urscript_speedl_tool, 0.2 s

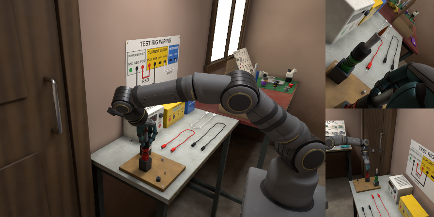R -37 427 715, 0 100 0, 66 0 75, 19, tips 10 23 104, 21 55 105, 6 54 104. Base. Camera 559, 2 38 92, 100 -5 0

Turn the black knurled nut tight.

speedl(in_tool([0.002, 0.002, -0.002, -0.02, 0.01, -1.18]), a=5)
rq_move(189)
set_thumb([-0.010, -0.028, 0.005])
set_index([0.000, 0.019, 0.002])
set_middle([-0.001, 0.010, 0.003])
set_base([0.000, 0.000, 0.00])
